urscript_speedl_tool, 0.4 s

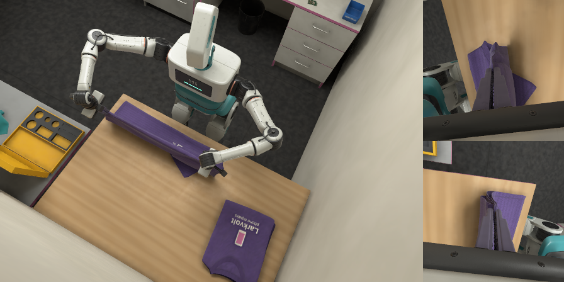R -435 1507 825, 15 95 27, 45 -31 84, 4. L 117 1507 546, 14 95 27, -45 31 -84, 3. Base. Camera 2456, 7 91 41, 100 -8 0

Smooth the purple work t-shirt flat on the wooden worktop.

speedl(in_tool([0.001, -0.032, 0.030, 0.00, 0.00, 0.00]), a=5) # right
rq_move(255) # right
speedl(in_tool([0.001, 0.031, 0.029, 0.00, 0.00, 0.00]), a=5) # left
rq_move(252) # left
set_base([0.000, 0.000, 0.000])
